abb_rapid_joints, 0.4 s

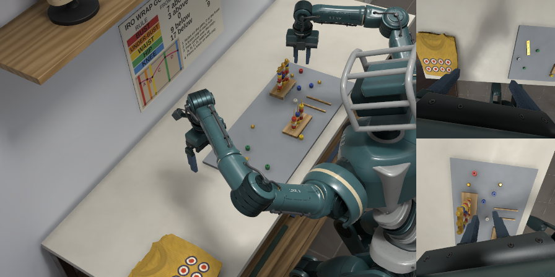R joints 120 44 -113 79 -69 93 -87, 523 -290 965, 0 0 -100, -88 -48 0, 31. L joints -14 130 34 96 131 -98 26, 390 342 1087, 0 0 -100, 0 -100 0, 110. Torso joints 265. Base. Camera -439 1055 2289, 52 -46 -72, -73 -68 -10
T_ROB_R: MoveAbsJ [119.9,43.9,-113.0,79.3,-69.0,92.7,-87.2], vmax, fine, tool0;
T_ROB_R: g_MoveTo 30.6;
T_ROB_L: MoveAbsJ [-14.5,130.3,34.2,95.6,130.5,-98.4,26.2], vmax, fine, tool0;
T_ROB_L: g_MoveTo 110.0;
Set_torso [265.3];
Set_base [0.0,0.0,0.0];

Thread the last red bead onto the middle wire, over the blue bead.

T_ROB_R: MoveAbsJ [110.7,41.9,-113.3,60.7,-72.6,89.2,-114.6], vmax, fine, tool0;
T_ROB_L: MoveAbsJ [-14.5,130.3,34.2,95.4,130.6,-98.5,26.1], vmax, fine, tool0;
Set_torso [264.2];
Set_base [0.0,-0.1,0.0];
